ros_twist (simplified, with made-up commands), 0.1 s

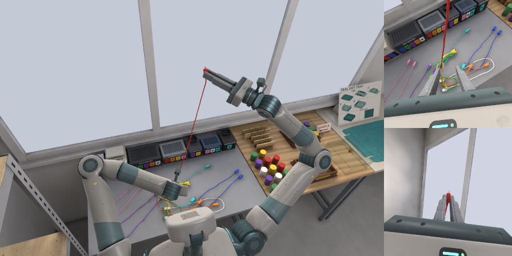R 536 -207 827, 72 66 19, 68 -73 -4, 12. L 447 -49 212, 49 -21 -85, -40 -92 -1, 50. Base. Camera -217 120 1348, 67 -24 -71, -31 -95 3

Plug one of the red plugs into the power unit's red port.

right_twist: {linear: {x: 0.000, y: 0.000, z: 0.000}, angular: {x: 0.00, y: 0.00, z: 0.00}}
right_gripper: {position: 0.000}
left_twist: {linear: {x: -0.002, y: -0.065, z: -0.022}, angular: {x: -0.06, y: -0.31, z: 1.37}}
left_gripper: {position: 0.050}
cmd_vel: {linear: {x: 0.000, y: 0.000}, angular: {z: 0.00}}
